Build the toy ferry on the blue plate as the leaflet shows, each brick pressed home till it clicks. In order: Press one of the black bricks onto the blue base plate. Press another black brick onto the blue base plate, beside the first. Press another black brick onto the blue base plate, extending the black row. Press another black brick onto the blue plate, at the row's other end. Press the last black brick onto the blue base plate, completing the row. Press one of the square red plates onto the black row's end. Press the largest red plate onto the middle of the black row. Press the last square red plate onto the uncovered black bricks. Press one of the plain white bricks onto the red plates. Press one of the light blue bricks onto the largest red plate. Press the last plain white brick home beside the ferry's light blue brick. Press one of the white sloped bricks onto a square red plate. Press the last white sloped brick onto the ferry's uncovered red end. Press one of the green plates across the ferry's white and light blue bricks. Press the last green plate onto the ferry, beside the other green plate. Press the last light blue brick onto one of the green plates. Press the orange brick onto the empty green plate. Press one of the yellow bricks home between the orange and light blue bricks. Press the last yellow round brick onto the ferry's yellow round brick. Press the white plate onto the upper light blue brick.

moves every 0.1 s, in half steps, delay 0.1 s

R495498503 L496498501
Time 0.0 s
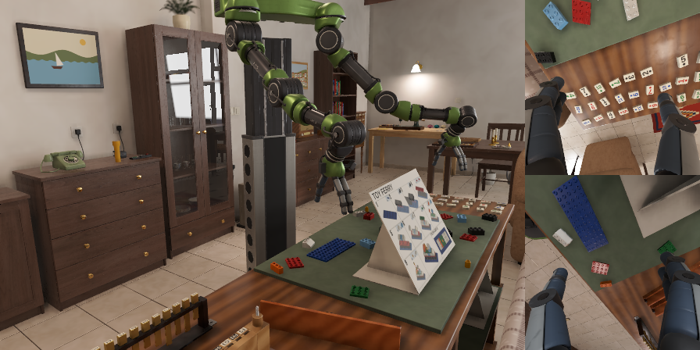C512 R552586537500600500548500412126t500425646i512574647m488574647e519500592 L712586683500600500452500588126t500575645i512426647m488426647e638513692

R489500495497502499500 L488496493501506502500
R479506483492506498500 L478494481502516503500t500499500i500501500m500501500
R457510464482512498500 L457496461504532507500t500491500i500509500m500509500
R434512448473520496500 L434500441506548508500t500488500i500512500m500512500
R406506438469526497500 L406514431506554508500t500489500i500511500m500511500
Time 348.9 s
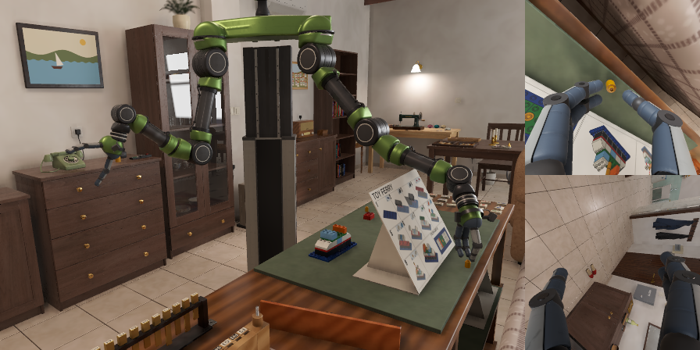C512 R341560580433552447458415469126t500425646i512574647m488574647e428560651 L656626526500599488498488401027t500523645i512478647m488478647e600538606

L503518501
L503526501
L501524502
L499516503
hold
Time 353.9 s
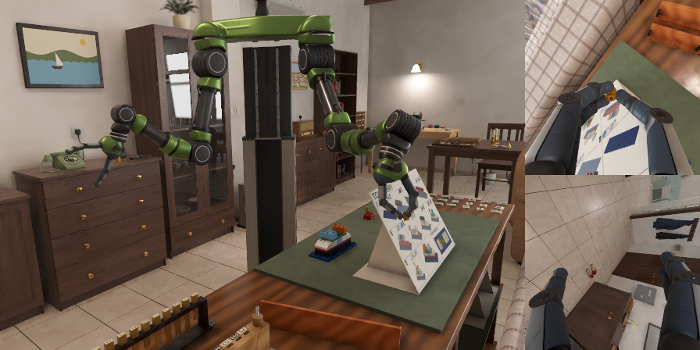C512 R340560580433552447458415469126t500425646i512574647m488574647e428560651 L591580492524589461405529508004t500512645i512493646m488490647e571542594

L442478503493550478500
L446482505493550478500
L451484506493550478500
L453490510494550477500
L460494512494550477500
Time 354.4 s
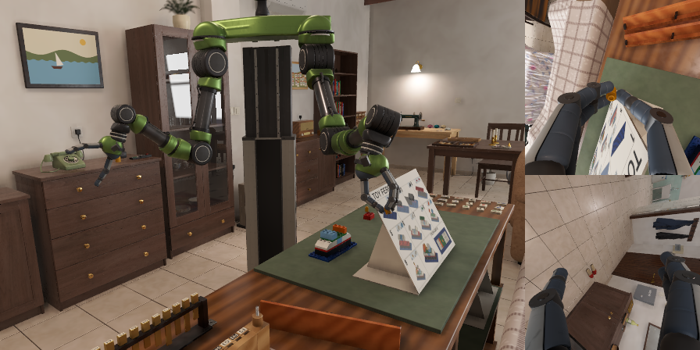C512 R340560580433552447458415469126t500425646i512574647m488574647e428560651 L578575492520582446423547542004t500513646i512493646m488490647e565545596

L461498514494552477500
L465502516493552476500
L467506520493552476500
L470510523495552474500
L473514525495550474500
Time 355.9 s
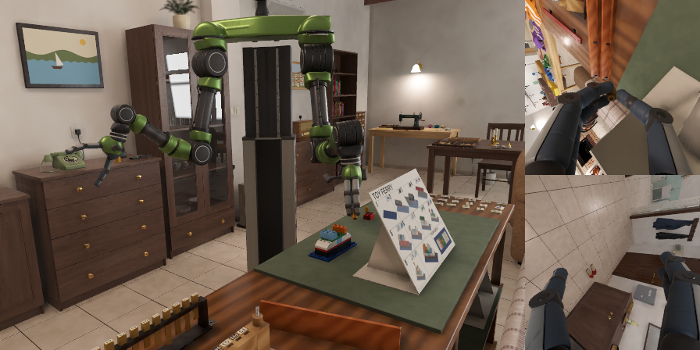C512 R340560580433552447458415469126t500425646i512574647m488574647e428560651 L562585509489574433537565566004t500513646i512493646m488490647e557557617

L495528547502558467500
L496528548504560466500
L498528552505562465500t500492497m500512495
L501528555506564462500
L502528557508564461500t500491496i500503499m500513494
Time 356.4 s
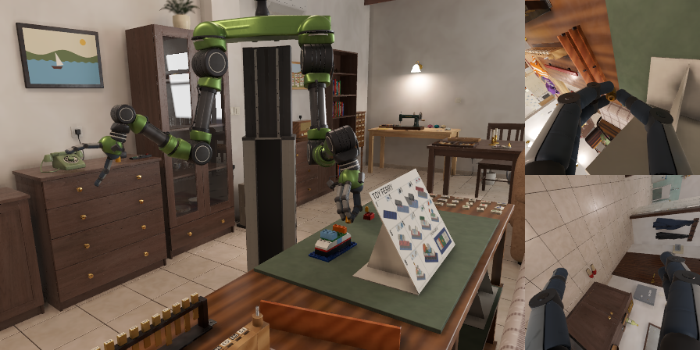C512 R340560580433552447458415469126t500425646i512574647m488574647e428560651 L561591518481579442573551545004t500513646i512493646m488490647e556559625

L502528557508564461500t500490496i500504499
L503528555510564462500
L503528555512564463500m500514494
L503528555512564463500
L503526555512564463500
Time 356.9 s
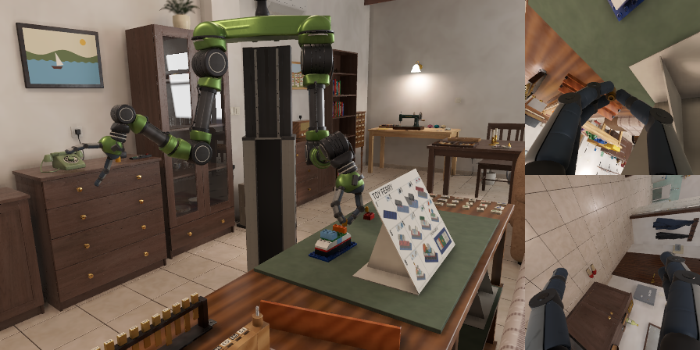C512 R340560580433552447458415469126t500425646i512574647m488574647e428560651 L562598531480589459598522501004t500513645i512493647m488490647e555562639

L505526557513564462500
L506526559516564463500
L506524556517560464500
L507522550515556468500t500494498i500502499m500511495
L505518540512544475500
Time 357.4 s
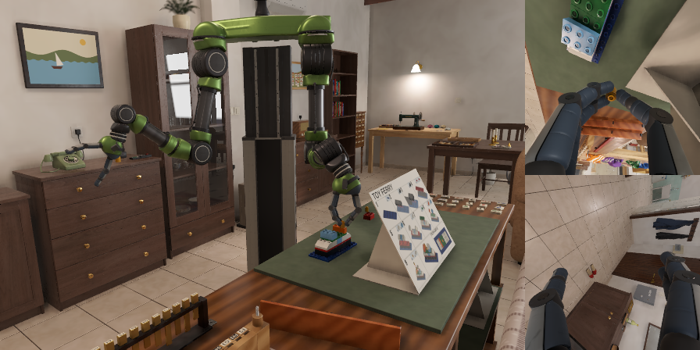C512 R340560580433552447458415469126t500425646i512574647m488574647e428560651 L563603543491597477591498458004t500513645i512493647m488490647e554562649

L505512528508532483500
L503506515505518489500
hold
hold
hold
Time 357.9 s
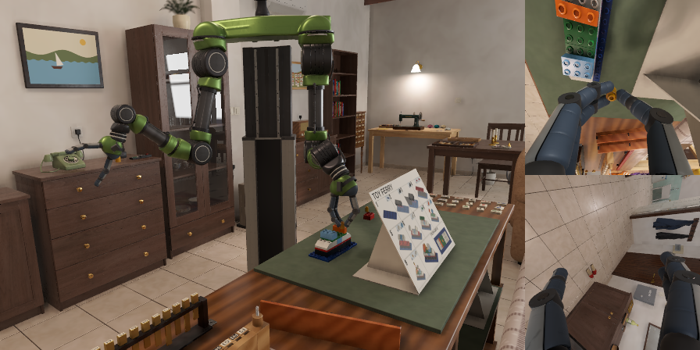C512 R340560580433552447458415469126t500425646i512574647m488574647e428560651 L563605547496598482583493444004t500513646i512493646m488490647e555562652

hold
hold
hold
L502500503
L504500502
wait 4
R501490502e500492500 L501490502e500492500
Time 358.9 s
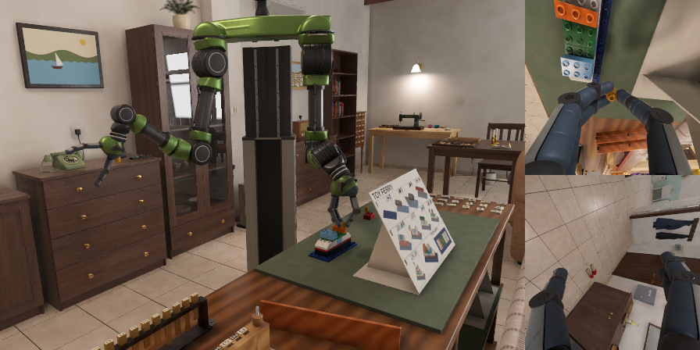C512 R340560580433552447458415469126t500425646i512574647m488574647e428560651 L564605547496598482583493445004t500513646i512493646m488490647e555562653

R501478502e500480500 L501480502e500480500
R501470502e500472500 L501472502e500472500
R502478503e500478500 L502478503e500478500
hold
hold
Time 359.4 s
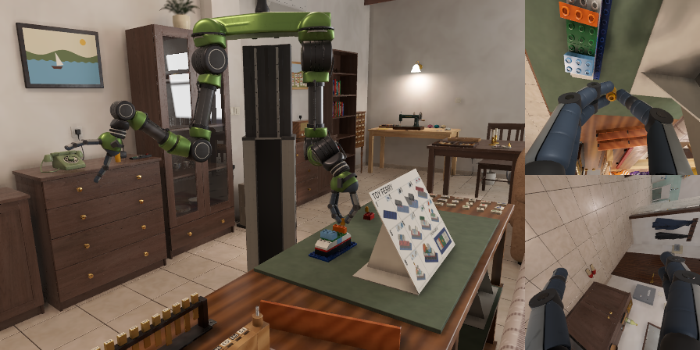C512 R340556580433552447458415469126t500425646i512574647m488574647e428556651 L564602547496598482583493445004t500513646i512493646m488490647e555558653

hold
L497500517503504498500
L494502538508508494500
L490508567518514491500
L489518584522516490500
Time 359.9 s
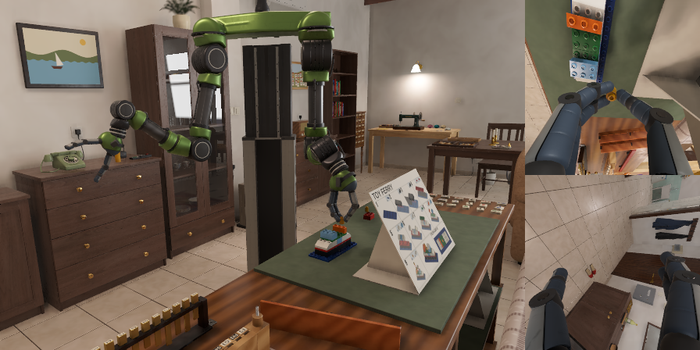C512 R340557580433552447458415469126t500425646i512574647m488574647e428556651 L563602552498599486581493441004t500513646i512493646m488490647e555558656

L488542583522516493500
R501498502 L491560566517510496500
L492562539510506501500
L495550518
L499528506502500503500
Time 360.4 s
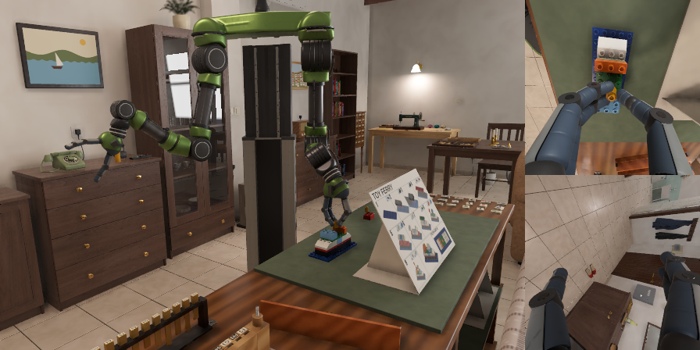C512 R340556580433552447458415469126t500425646i512574647m488574647e428556651 L561612565501600497576498435004t500513646i512493646m488490647e556558663

L499514503
L501502502
hold
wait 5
L502500503501500497500
L503500508499500496500
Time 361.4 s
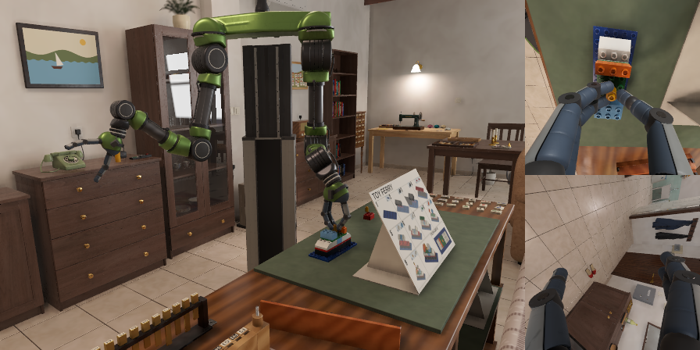C512 R340556580433552447458415469126t500425646i512574647m488574647e428556651 L561614565500600498576499435004t500513646i512493646m488490647e556558663

L502504506
L501508504
L502510499
L502510499
L503506501501500502500
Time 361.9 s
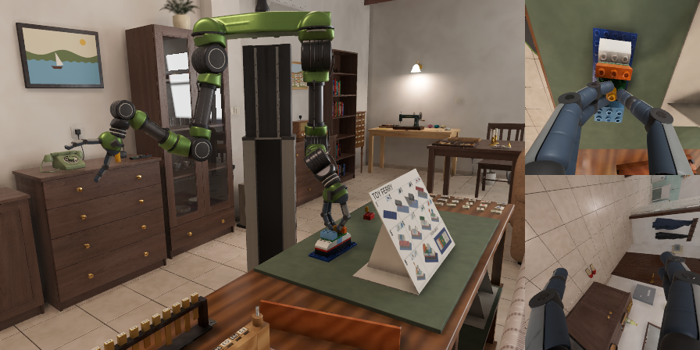C512 R340556580433552447458415469126t500425646i512574647m488574647e428556651 L561616565502600498576497435004t500513646i512493646m488490647e556558663

L501502504
L499502506
L498502504
L498502501
L501500497
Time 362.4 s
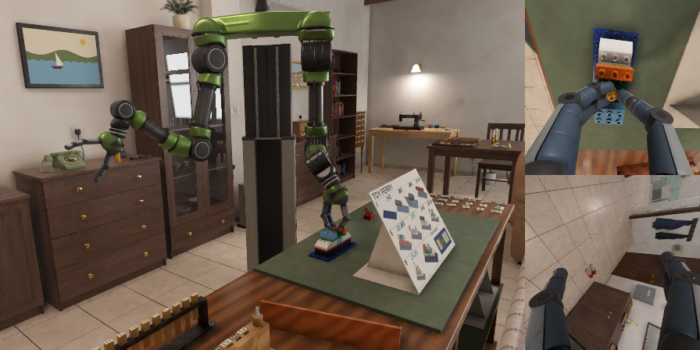C512 R340556580433552447458415469126t500425646i512574647m488574647e428556651 L560616565501600498576498435004t500513646i512493646m488490647e556558663

hold
R501498502 L503502501t500492497m500511495
L501504502
L502508503m500512495
L502512503t500491497i500503499
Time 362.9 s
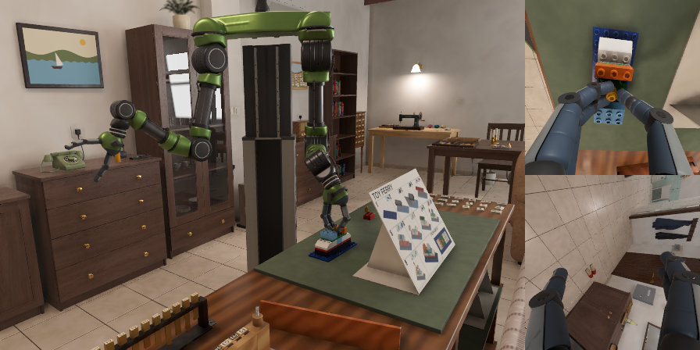C512 R340556580433552447458415469126t500425646i512574647m488574647e428556651 L560616565501600498576498435004t500513645i512493646m488490647e556558663

L502514503t500490496m500513494
hold
L501510502
hold
hold
L503500501
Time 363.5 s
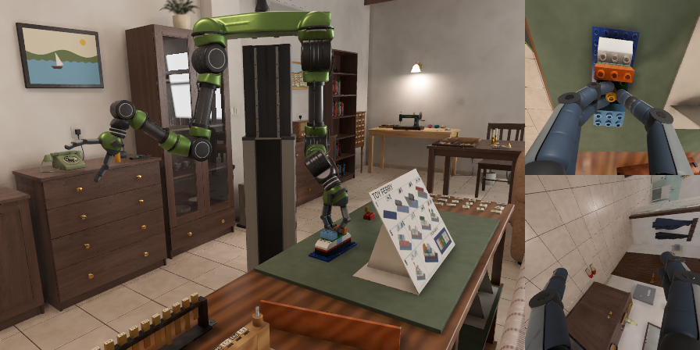C512 R340556580433552447458415469126t500425646i512574647m488574647e428556651 L561617565501600498576498435003t500512645i512494646m488490647e556558663

hold
hold
hold
L501500502
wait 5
L501500502
hold
hold
L501502502t500495498i500502499m500508497
L501506502t500499500i500501500m500501500
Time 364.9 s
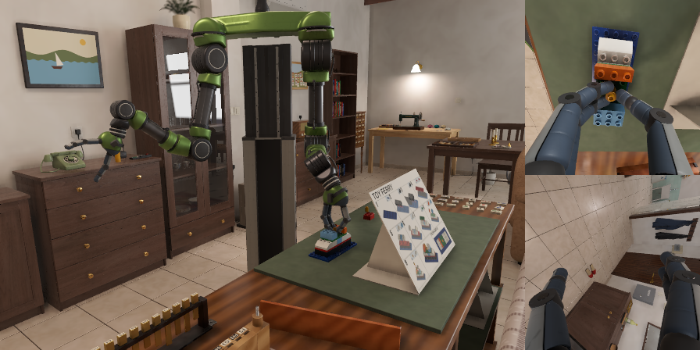C512 R340556580433552447458415469126t500425646i512574647m488574647e428556651 L561617565501600498576498435004t500512645i512493646m488490647e556558663

L501508502t500501500i500499500m500499500
Lt500503500i500497500m500497500
Lt500504500i500495500m500496500
L501506502t500508500i500488500m500492499
Lt500513501i500484501m500489500
Lt500514501i500487500m500488500
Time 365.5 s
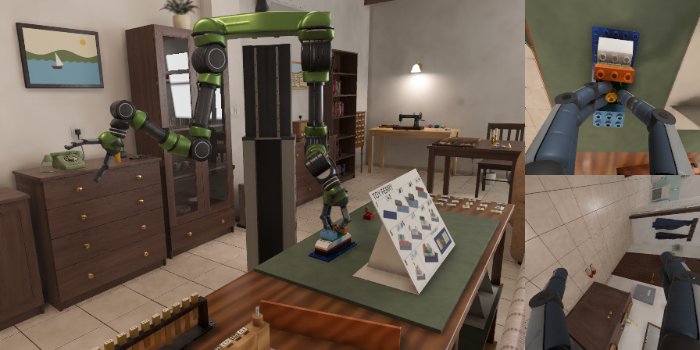C512 R340556580433552447458415469126t500425646i512574647m488574647e428556651 L561618565501600498576498435012t500516644i512487646m488486646e556558663

Lm500488501
Lt500500501i500490502m500489502
Lt500496500i500491502m500489502
L499504506t500495500i500491503
L499502506m500490503
